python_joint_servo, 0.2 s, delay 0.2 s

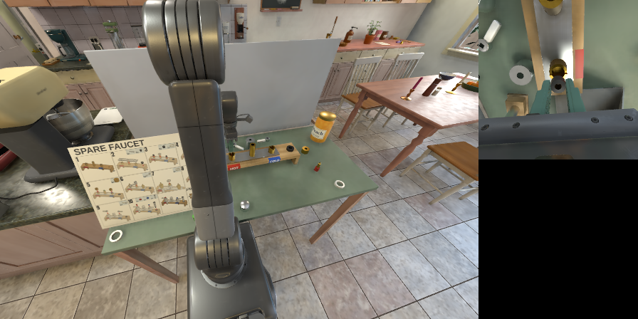R joints 7 26 95 0 60 -97, 476 -113 159, 0 0 -100, -100 -1 0, 21. Torso joints 540. Base. Head -14 46. Camera -90 -20 662, 68 -16 -72, -24 -97 0
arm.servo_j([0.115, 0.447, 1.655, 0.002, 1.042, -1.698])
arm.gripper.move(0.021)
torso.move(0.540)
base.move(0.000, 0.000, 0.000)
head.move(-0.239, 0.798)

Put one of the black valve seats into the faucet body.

arm.servo_j([0.113, 0.451, 1.664, 0.002, 1.025, -1.695])
arm.gripper.move(0.000)
